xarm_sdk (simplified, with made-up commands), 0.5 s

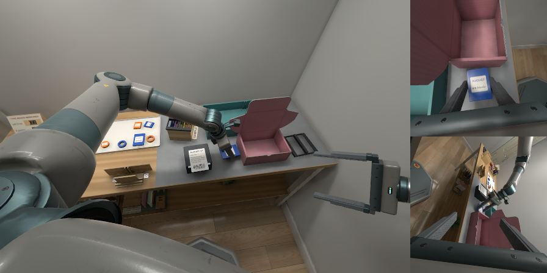R 474 -226 240, 17 84 -52, 60 33 73, 128. L 601 80 43, 23 -32 -92, -81 -58 0, 65. Base. Head 21 51. Camera 126 26 734, 58 23 -78, 36 -93 0
right.set_servo_cartesian([474.4, -226.3, 240.2, 125.5, -26.3, 151.0])
right.set_gripper_position(850)
left.set_servo_cartesian([600.8, 80.5, 43.4, -179.8, -23.0, -54.5])
left.set_gripper_position(432)
base.move(0.0, 0.0, 0.0)
head.move(21.1, 51.3)

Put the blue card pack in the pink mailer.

right.set_servo_cartesian([474.2, -226.2, 240.1, 125.5, -26.3, 151.0])
left.set_servo_cartesian([600.3, 80.2, 61.1, -179.8, -22.9, -54.6])
left.set_gripper_position(406)
head.move(21.0, 51.4)
